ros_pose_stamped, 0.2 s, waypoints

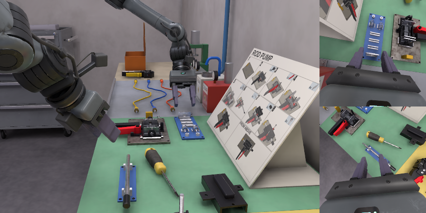R 265 -251 144, 42 49 -76, 76 -65 0, 36. L 511 195 64, 0 -64 -76, -100 0 0, 52. Base. Camera 328 -848 388, 8 95 -31, 100 -9 0
right_pose: {position: {x: 0.2650, y: -0.2515, z: 0.1441}, orientation: {x: -0.852, y: -0.395, z: -0.311, w: 0.145}}
right_gripper: {position: 0.0357}
left_pose: {position: {x: 0.5106, y: 0.1954, z: 0.0645}, orientation: {x: 0.663, y: -0.665, z: 0.243, w: 0.242}}
left_gripper: {position: 0.0520}
base: {forward: 0.0000, left: 0.0000, turn_left: 0.000}

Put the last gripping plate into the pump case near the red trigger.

right_pose: {position: {x: 0.2648, y: -0.2527, z: 0.1443}, orientation: {x: -0.853, y: -0.395, z: -0.311, w: 0.144}}
left_pose: {position: {x: 0.5090, y: 0.1814, z: 0.0435}, orientation: {x: 0.663, y: -0.665, z: 0.243, w: 0.243}}
left_gripper: {position: 0.0600}
base: {forward: 0.0000, left: 0.0001, turn_left: 0.000}
